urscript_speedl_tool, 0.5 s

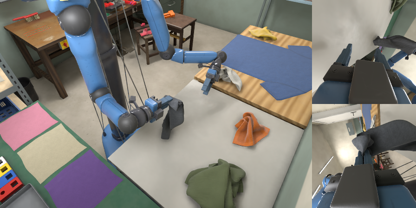R 35 627 622, 71 17 69, -12 99 -12, 8. L 263 815 882, -44 56 -70, -30 -83 -47, 70. Base. Camera 1047, -2 72 69, 100 3 0

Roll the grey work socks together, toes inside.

speedl(in_tool([-0.012, 0.034, 0.088, -0.03, -0.08, -0.03]), a=5) # right
rq_move(238) # right
speedl(in_tool([0.000, -0.006, 0.000, -0.17, 0.04, -0.03]), a=5) # left
rq_move(65) # left
set_base([0.000, 0.000, 0.000])
